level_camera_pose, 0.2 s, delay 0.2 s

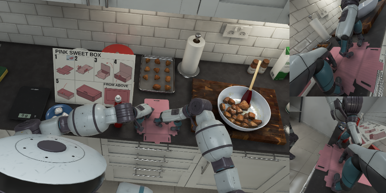R 198 1207 719, -8 100 2, -97 -8 22, 25, tips 24 26 133, 25 90 135, 8 54 93. L 78 1208 753, 5 100 7, -62 8 -78, 25, tips 24 -27 134, 25 -89 135, 8 -54 93. Camera 2121, 6 79 61, 100 -7 0
R549802430492600502403492522025t500500500i500500500m500500500 L519802438505600507438508422025t500500500i500500500m500500500

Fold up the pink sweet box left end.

R550803430492600502403492522025t500501500m501500500 L520803437505600507438509422025t501500500
